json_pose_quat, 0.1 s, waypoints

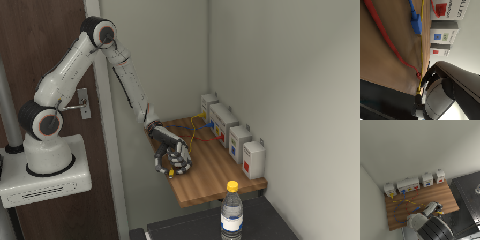R 490 -44 8, -34 -75 -57, 91 -41 0, 12, tips 24 42 154, 25 91 156, 9 62 105, -14 57 94, -31 56 85. Base. Camera 176 -1283 936, 24 85 -47, 95 -30 -4
{"arm": {"position": [0.490, -0.044, 0.008], "rotation": [0.250, 0.745, 0.481, -0.388], "gripper": 0.012, "thumb": [0.024, 0.042, 0.154], "index": [0.025, 0.091, 0.156], "middle": [0.009, 0.062, 0.105], "ring": [-0.014, 0.057, 0.094], "little": [-0.031, 0.056, 0.085]}, "base": [0.000, 0.000, 0.000]}

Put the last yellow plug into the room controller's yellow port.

{"arm": {"position": [0.488, -0.047, 0.005], "rotation": [0.251, 0.747, 0.478, -0.388], "gripper": 0.003, "thumb": [0.024, 0.047, 0.154], "index": [0.025, 0.082, 0.157], "middle": [0.009, 0.062, 0.104], "little": [-0.030, 0.056, 0.085]}}
